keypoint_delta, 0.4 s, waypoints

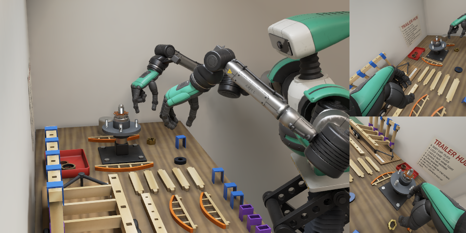R -93 537 1744, 7 99 -13, -83 -1 -55, 34, tips 15 13 124, 15 80 125, 6 44 74, -10 40 66, -21 39 60. L 27 426 1275, 7 97 25, 97 0 -25, 22, tips 15 -28 125, 21 -65 126, 4 -65 125, -13 -66 122, -27 -68 109. Base. Camera 1541, 1 31 95, 100 -2 0

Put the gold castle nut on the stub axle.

R530590509482502521481503542t499501500i500500500m500500500r500500499l500501499 L500500500505499499496499501t500501500i500500500m500500500r500500500l500500500 B500500500
